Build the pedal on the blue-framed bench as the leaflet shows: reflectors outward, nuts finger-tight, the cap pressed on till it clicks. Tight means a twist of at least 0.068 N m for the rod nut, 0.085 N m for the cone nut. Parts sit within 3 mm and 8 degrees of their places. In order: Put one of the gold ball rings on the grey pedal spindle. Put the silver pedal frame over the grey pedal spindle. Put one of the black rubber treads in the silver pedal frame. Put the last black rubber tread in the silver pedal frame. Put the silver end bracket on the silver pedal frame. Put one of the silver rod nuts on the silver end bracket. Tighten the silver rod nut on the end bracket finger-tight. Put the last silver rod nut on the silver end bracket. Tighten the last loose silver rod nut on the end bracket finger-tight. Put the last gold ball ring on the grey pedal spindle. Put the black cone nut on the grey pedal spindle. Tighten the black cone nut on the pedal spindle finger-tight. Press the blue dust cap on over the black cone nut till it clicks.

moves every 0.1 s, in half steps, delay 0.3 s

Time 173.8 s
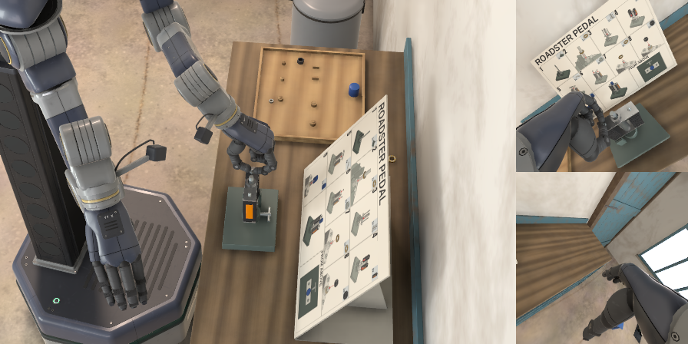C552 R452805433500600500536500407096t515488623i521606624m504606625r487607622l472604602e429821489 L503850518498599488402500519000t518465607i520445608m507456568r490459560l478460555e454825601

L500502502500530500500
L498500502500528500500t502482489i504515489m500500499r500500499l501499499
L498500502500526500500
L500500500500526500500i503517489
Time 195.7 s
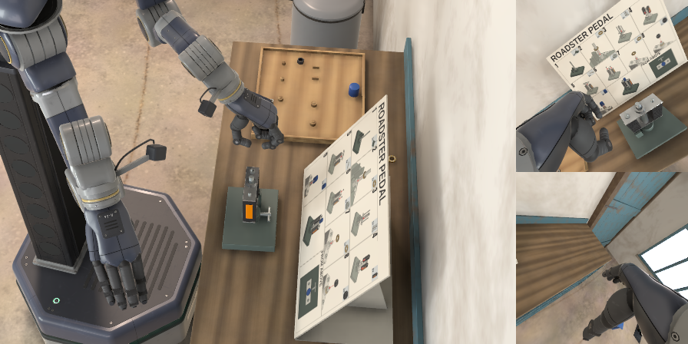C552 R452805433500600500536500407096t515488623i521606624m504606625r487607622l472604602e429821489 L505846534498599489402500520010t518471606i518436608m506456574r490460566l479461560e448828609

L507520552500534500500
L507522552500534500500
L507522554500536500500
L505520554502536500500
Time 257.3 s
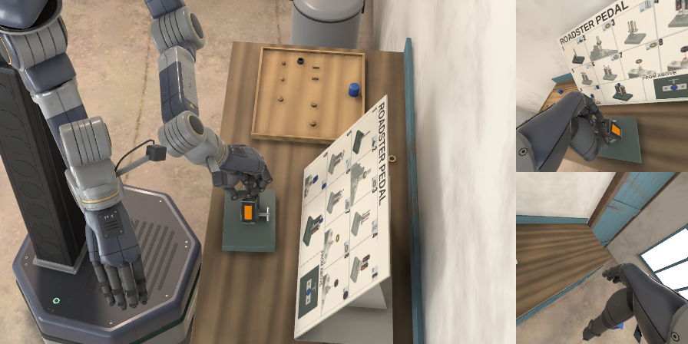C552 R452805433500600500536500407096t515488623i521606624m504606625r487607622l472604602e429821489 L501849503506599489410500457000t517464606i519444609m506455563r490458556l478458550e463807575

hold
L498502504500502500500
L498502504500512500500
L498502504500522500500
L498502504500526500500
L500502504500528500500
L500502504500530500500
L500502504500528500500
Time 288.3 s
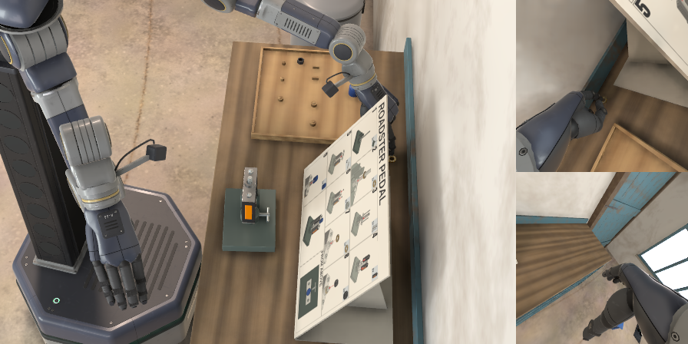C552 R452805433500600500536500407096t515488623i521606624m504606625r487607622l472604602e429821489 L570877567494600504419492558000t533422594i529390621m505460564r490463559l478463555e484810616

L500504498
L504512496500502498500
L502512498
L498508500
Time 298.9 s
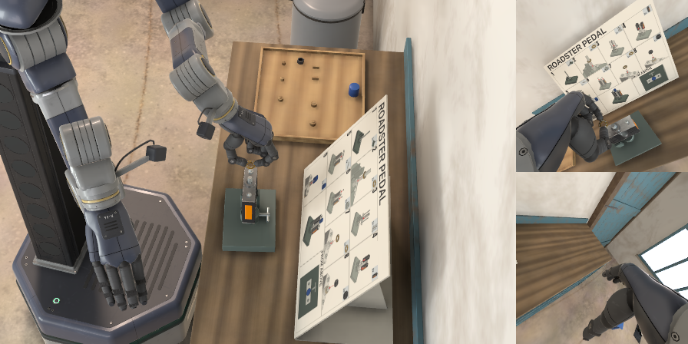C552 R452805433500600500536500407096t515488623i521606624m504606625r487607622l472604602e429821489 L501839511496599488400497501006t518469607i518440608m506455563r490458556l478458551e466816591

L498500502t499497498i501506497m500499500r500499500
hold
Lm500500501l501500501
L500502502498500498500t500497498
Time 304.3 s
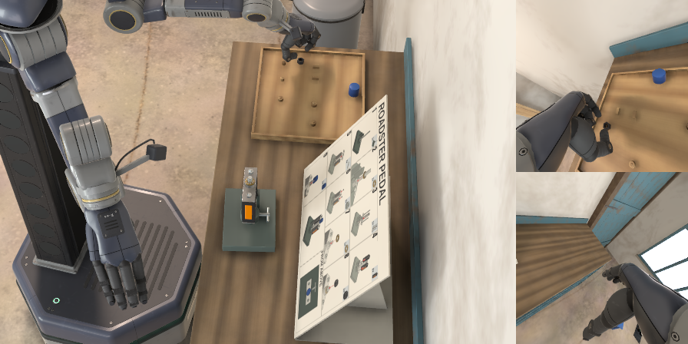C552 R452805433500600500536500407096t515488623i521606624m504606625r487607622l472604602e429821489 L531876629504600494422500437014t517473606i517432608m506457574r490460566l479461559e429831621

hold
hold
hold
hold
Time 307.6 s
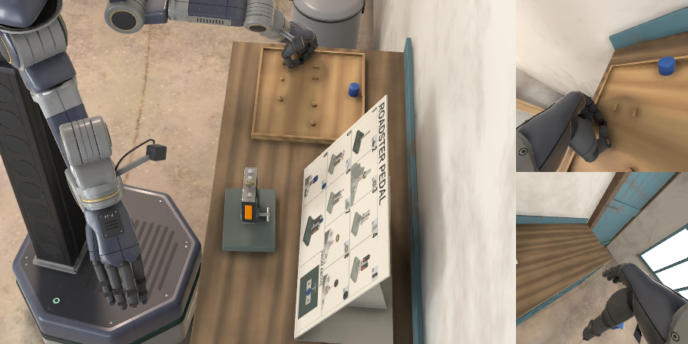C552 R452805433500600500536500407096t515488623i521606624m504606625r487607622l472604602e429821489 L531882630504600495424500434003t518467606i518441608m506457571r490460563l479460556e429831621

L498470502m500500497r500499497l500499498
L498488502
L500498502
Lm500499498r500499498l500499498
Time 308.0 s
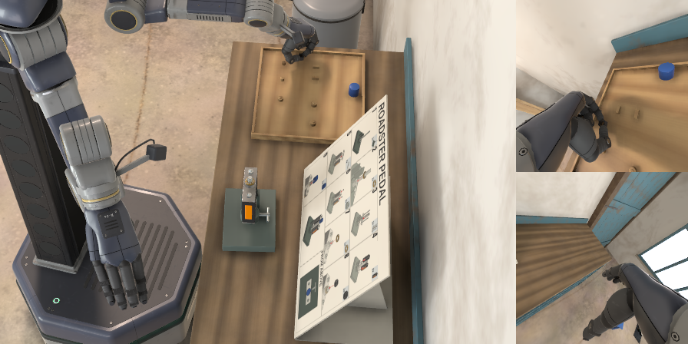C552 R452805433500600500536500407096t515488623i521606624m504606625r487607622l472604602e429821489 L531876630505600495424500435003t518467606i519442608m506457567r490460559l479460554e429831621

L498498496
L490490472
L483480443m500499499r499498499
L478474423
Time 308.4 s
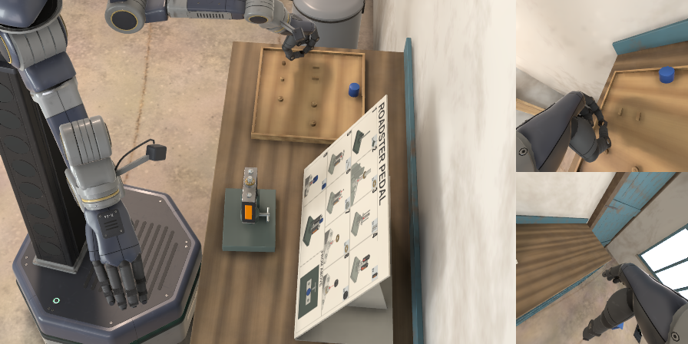C552 R452805433500600500536500407096t515488623i521606624m504606625r487607622l472604602e429821489 L531876630504600495424500435003t518467606i519442608m506456564r490459557l478459552e430831621

L477470413502500498500
L477468409
L477468407
L475470409
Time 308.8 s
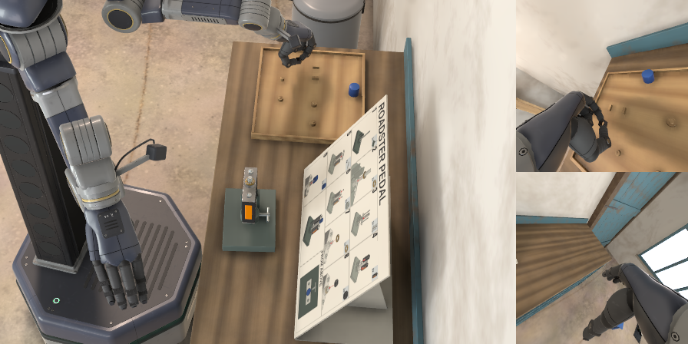C552 R452805433500600500536500407096t515488623i521606624m504606625r487607622l472604602e429821489 L528872619505600495424500435004t518467606i519442608m506455563r490457556l478458551e429831622

L475470409500502500500
L475470409
L475470409
L477470409
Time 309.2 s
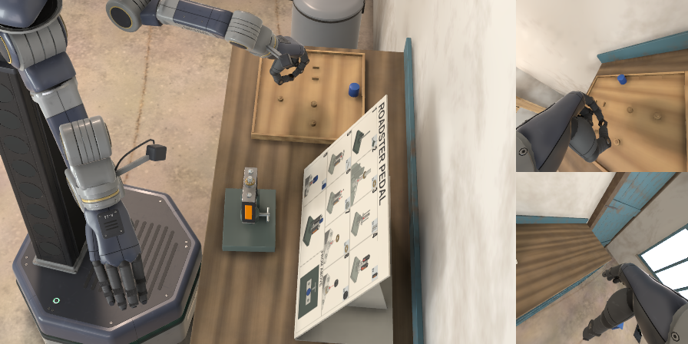C552 R452805433500600500536500407096t515488623i521606624m504606625r487607622l472604602e429821489 L523865598506600496425502434004t518467606i519442608m506455563r490457556l478458551e433831623

L477468409500502500500e568488470
L475468409
L475470409
L475468409500500502500
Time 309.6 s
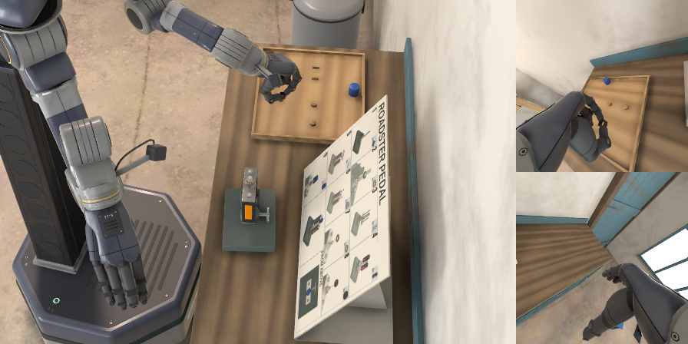C552 R452805433500600500536500407096t515488623i521606624m504606625r487607622l472604602e429821489 L517858575506600497424503435004t518467606i519442608m506455563r490457556l478458551e448829617

L475468409502500500500
L477468409
L477468409500502500500
L475468411
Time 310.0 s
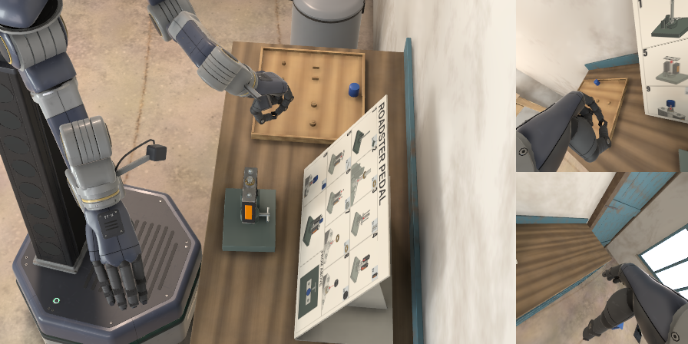C552 R452805433500600500536500407096t515488623i521606624m504606625r487607622l472604602e429821489 L512851554506600498424503435004t518467606i519442608m506455563r490457556l478458551e460824604

L475468411
L475470409
L475472413500502500500
L480480427
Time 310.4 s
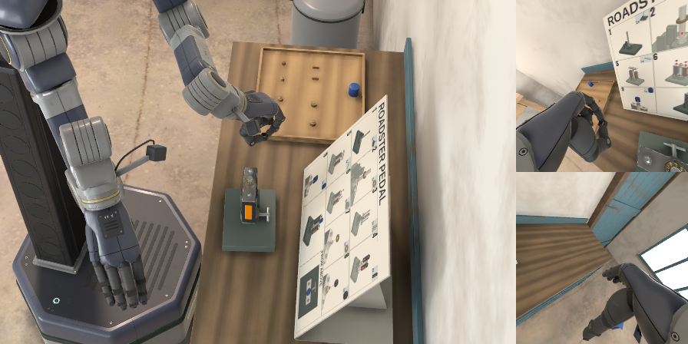C552 R452805433500600500536500407096t515488623i521606624m504606625r487607622l472604602e429821489 L506844533507600499423505436004t518467606i519442608m506455563r490457556l478458551e465815587

L485490443
L490510468
L495526488
L498522498
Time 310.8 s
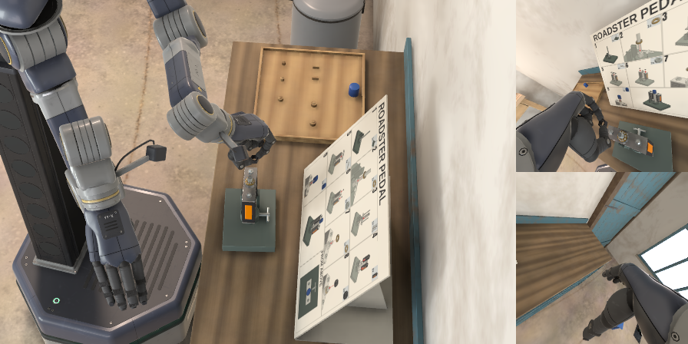C552 R452805433500600500536500407096t515488623i521606624m504606625r487607622l472604602e429821489 L502839516507600500423505436004t518467606i519442608m506455563r490457556l478458551e464806574

hold
hold
hold
hold
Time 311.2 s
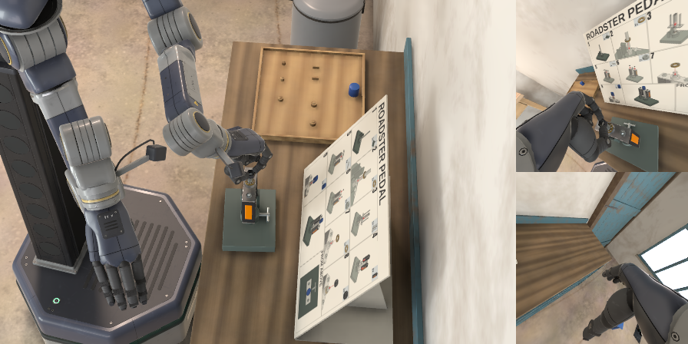C552 R452805433500600500536500407096t515488623i521606624m504606625r487607622l472604602e429821489 L501843511507600499423505436004t518467606i519442608m506455563r490457556l478458551e462803571

hold
L498496504
hold
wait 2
L498502504500500498500
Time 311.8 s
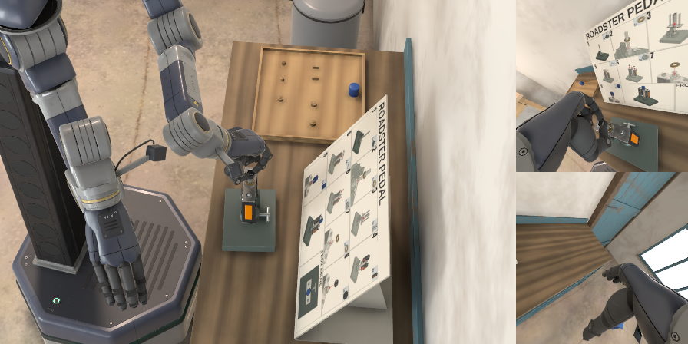C552 R452805433500600500536500407096t515488623i521606624m504606625r487607622l472604602e429821489 L501843511507600499423504437004t518467606i519442608m506455563r490457556l478458551e462803571

L496506504498500496500
L496508504
L498506504
L498506502
L498508502
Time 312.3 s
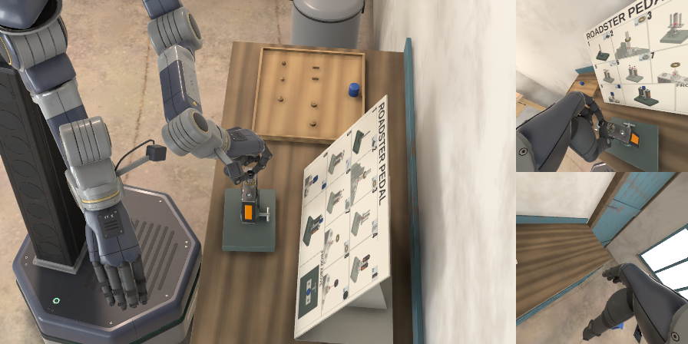C552 R452805433500600500536500407096t515488623i521606624m504606625r487607622l472604602e429821489 L501844511508600498423505437004t518467606i519442608m506455563r490457556l478458551e462805572

hold
hold
L500500504500524500500
L500500504500548500500
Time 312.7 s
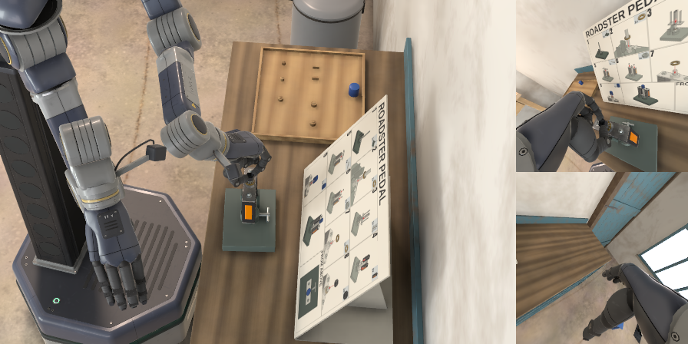C552 R452805433500600500536500407096t515488623i521606624m504606625r487607622l472604602e429821489 L501846511508600498423505436004t518467606i519442608m506455563r490457556l478458551e461805572

L500500506500556500500
L500500504500558500500
L500502504500558500500
L500500504500556500500
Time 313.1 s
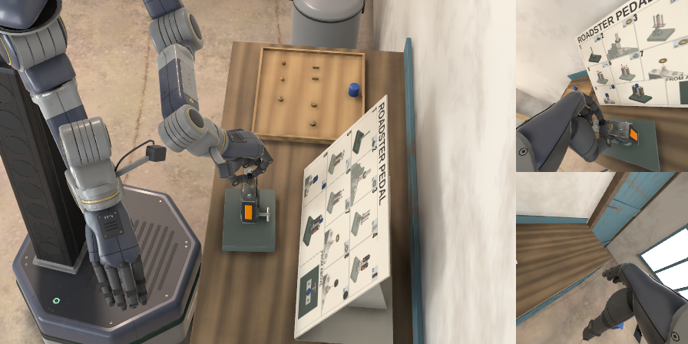C552 R452805433500600500536500407096t515488623i521606624m504606625r487607622l472604602e429821489 L501846511508600497413505451004t518467606i519442608m506455563r490457556l478458551e462809577

L500502504500556500500
L500500502500552498500
L498500504498532498500
L498500504498512500500
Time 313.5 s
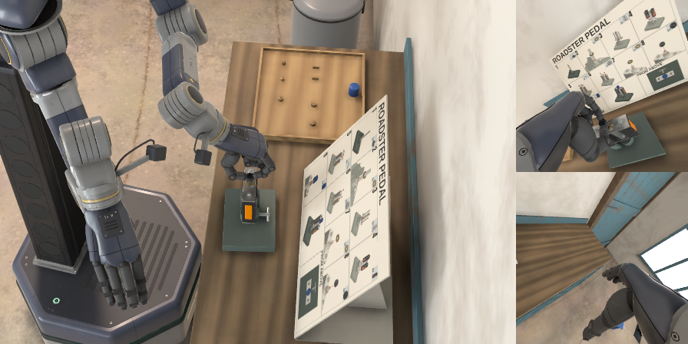C552 R452805433500600500536500407096t515488623i521606624m504606625r487607622l472604602e429821489 L501846511505600494400505493004t519467606i519442608m506455563r490457556l478458551e464816589

hold
hold
Lt500494497i501508495
Lt500498499i500503498
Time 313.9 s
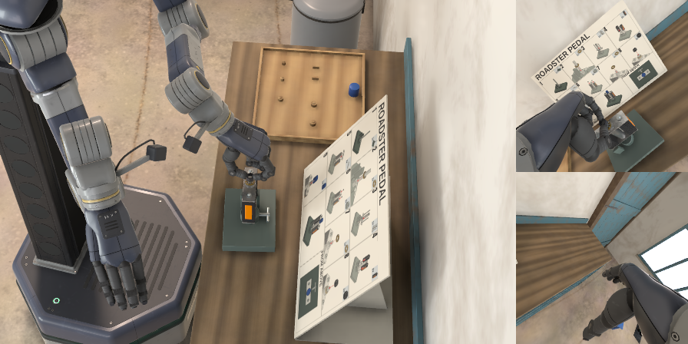C552 R452805433500600500536500407096t515488623i521606624m504606625r487607622l472604602e429821489 L502846511504600492402506518004t519467606i519441609m506455563r490457556l478458551e464820596

Lt500501500i500499500
Lt500503500i500498500
Lt500504501i500497500
Lt500505500i500496500
Lt500502500
Lt499500500i499497500m500501503r500502502l500501502
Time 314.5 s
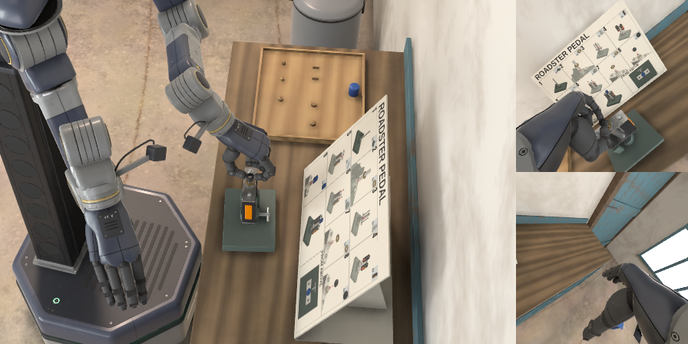C552 R452805433500600500536500407096t515488623i521606624m504606625r487607622l472604602e429821489 L501846512504600492402505518008t519469606i519439609m506455563r490457556l478458551e464820596

Lm500502507r500501504l500501503
Li499499499m500502507r500502507l501503504
L500498502502496500500t499500500m500501507l501501505
L500498500508482506500m500500505r500500504
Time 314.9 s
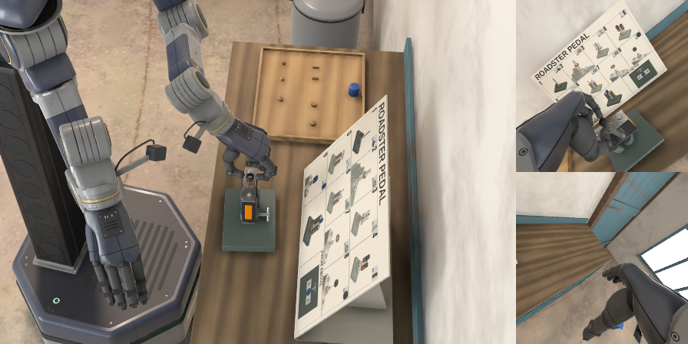C552 R452805433500600500536500407096t515488623i521606624m504606625r487607622l472604602e429821489 L501846512504600492402505518011t519471607i518435609m506456564r490458557l478459552e464820596

L498498498515468509500r500500502l500500503
L496496498510476505500m500499502r500500502
Li500501500l500500502
Lr500500502
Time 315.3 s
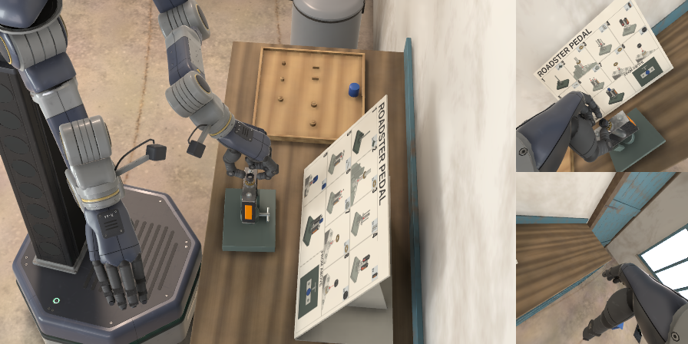C552 R452805433500600500536500407096t515488623i521606624m504606625r487607622l472604602e429821489 L501846511501600498400501505010t518471607i518435608m506457573r490459564l478461557e465816589

Lr500501501
Lr500501501
L500500502
L494500506
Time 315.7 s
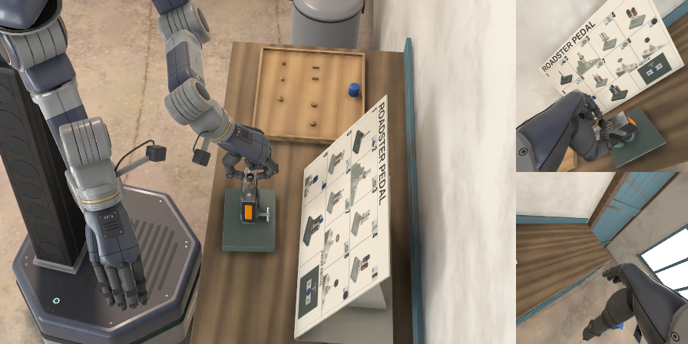C552 R452805433500600500536500407096t515488623i521606624m504606625r487607622l472604602e429821489 L501845511500600500400500502010t518471607i518435608m506456574r490459566l478461559e465815588

L483498519500498500500
L479498517
L484500503
L492500492
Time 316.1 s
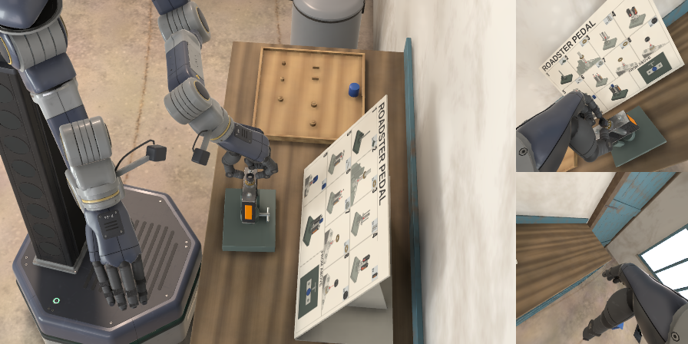C552 R452805433500600500536500407096t515488623i521606624m504606625r487607622l472604602e429821489 L500846512500600500400500502010t518471607i518435608m506456574r490460566l478461559e465815588

L495498486
L495498482
L495498480
L491500480i501505498
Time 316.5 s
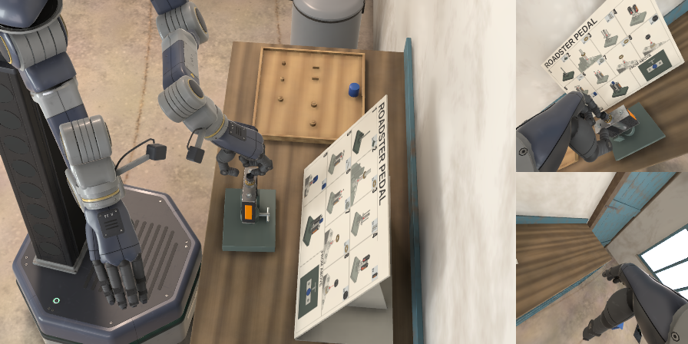C552 R452805433500600500536500407096t515488623i521606624m504606625r487607622l472604602e429821489 L498846513500600500400500500011t518471607i517433608m506456574r490460566l478461559e464816588

L487500483i501506498
L491498488i501507498
L502496494i501507498
L516498501i501505497
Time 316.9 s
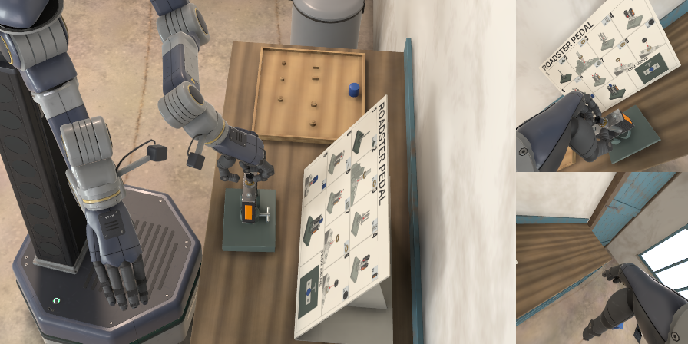C552 R453805433500600500536500407096t515488623i521606624m504606625r487607622l472604602e429821489 L498846509500600500400500501013t518471607i517431609m506456574r490460566l478461559e464815586

L532500506i500502499
L534500508i500498501
L521500511
L507498516i500498501e509502512
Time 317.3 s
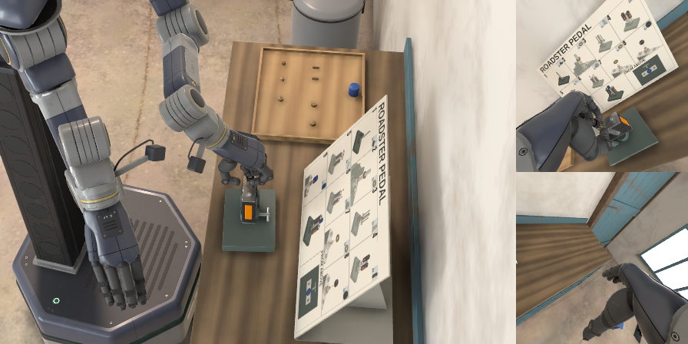C552 R452805433500600500536500407096t515488623i521606624m504606625r487607622l472604602e429821489 L500846508500600500400500501009t518471607i518438606m506456574r490460566l478461559e465813584

L501498520
L501500522t497498499
L503500524t495498498
L507500526t495497498
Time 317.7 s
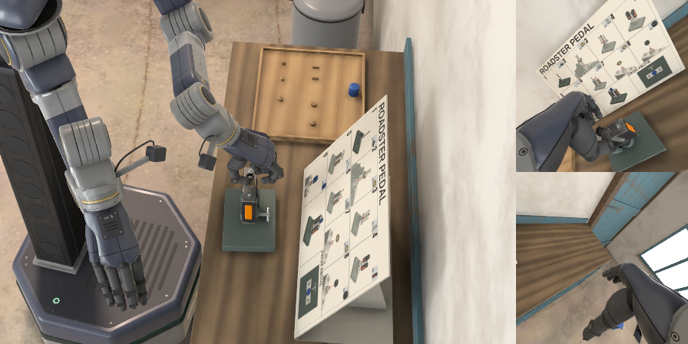C552 R452805432500600500536500407096t515488623i521606624m504606625r487607622l472604602e429821489 L504846509500600500400500501011t521473607i518436608m506456574r490460566l478461559e467813587

L511500525t494496498
L511500519t496495497
L499498510
L478498503t501499500
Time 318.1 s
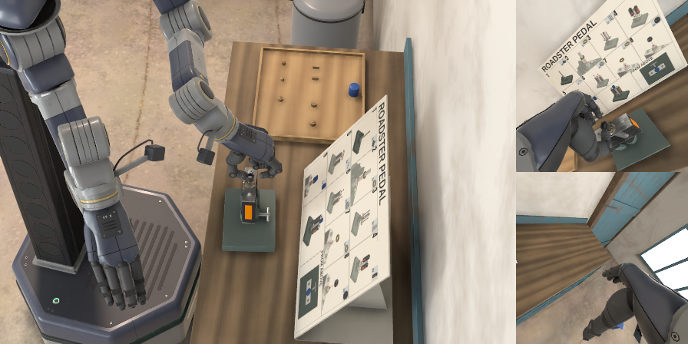C552 R452805433500600500536500407096t515488623i521606624m504606625r487607622l472604602e429821489 L504846514501600500400501501011t516473607i518436608m506456574r490460566l478461559e466815590

L460496498t502501501
L460496496t502502501
L478498493
L491500488
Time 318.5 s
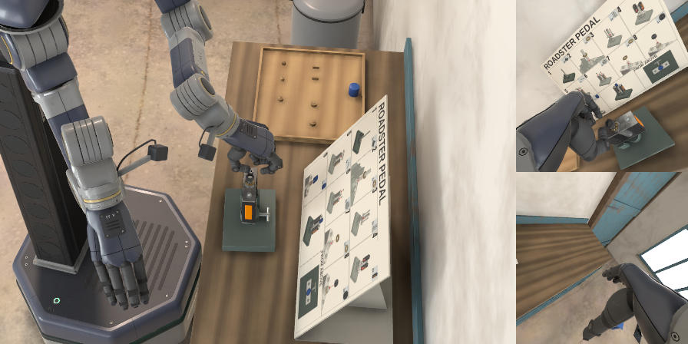C552 R453805433500600500536500407096t515488623i521606624m504606625r487607622l472604602e429821489 L502846515500600500400500501008t516469606i518436608m506456574r490460566l478461559e466816591

L497500486i500501499
L497500482
L493498480i500503499
L491498480i501505498
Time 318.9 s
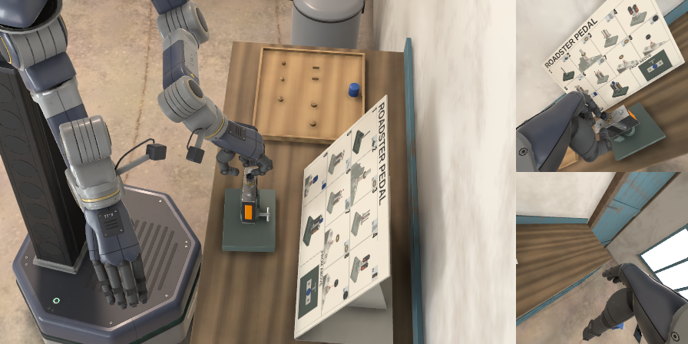C552 R453805433500600500536500407096t515488623i521606624m504606625r487607622l472604602e429821489 L498846513501600500400501500011t517471606i517433609m506456574r490460566l478461559e464816589

L489500485
L491500490i501508497
L500498494i501508497
L516498501i501507498
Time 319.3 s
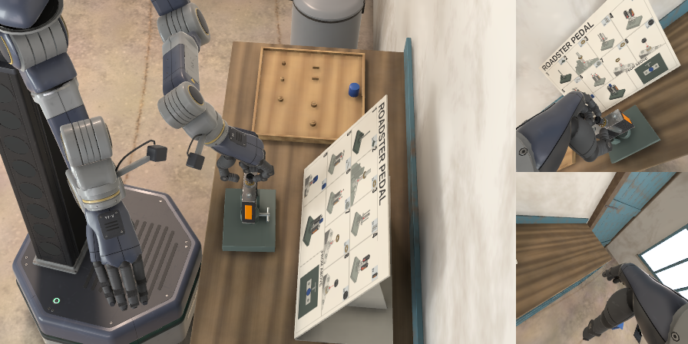C552 R453805433500600500536500407096t515488623i521606624m504606625r487607622l472604602e429821489 L498846509500600500400500501013t517471606i517431609m506456574r490460566l478461559e465814586

L532500504i500502499
L534502508i499498501
L521500513i499496501
L507498516
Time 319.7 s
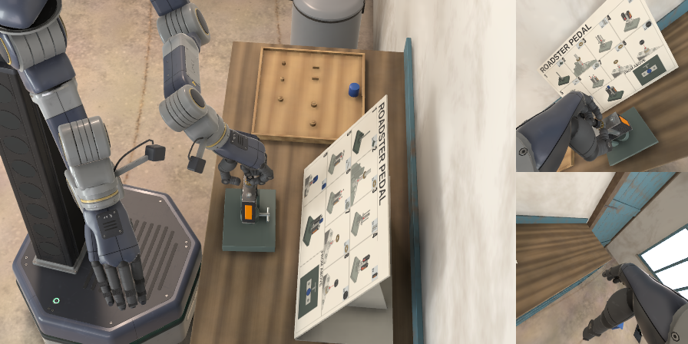C552 R452805433500600500536500407096t515488623i521606624m504606625r487607622l472604602e429821489 L500846508500600500400500501008t517471606i518439606m506456574r490460566l478461559e465813584

L501498520
L501500522
L505500526t496498499
L510500528t494497499
